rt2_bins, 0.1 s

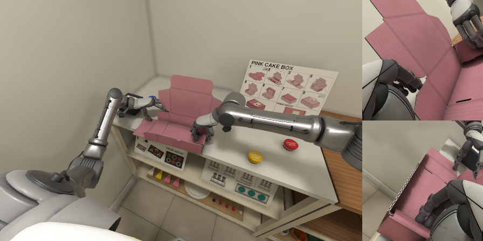R 563 123 908, 0 -9 -100, -5 99 -9, 32, tips 15 28 133, 25 75 135, 7 77 135, -11 78 131. L 624 403 907, 29 -43 -86, -54 67 -52, 98, tips 9 6 133, 24 -105 137, 6 -113 136, -11 -113 131. Base. Head 25 43. Camera 128 36 1434, 66 30 -69, 42 -91 0

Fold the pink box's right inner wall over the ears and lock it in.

0 128 128 127 128 128 128 219 128 129 128 128 128 128 128 128 128 128 128 128 128 128 128 128 128 128 15 128 128 128 128 128 128 128 128 128 128 128 128 128 128 128 128 128
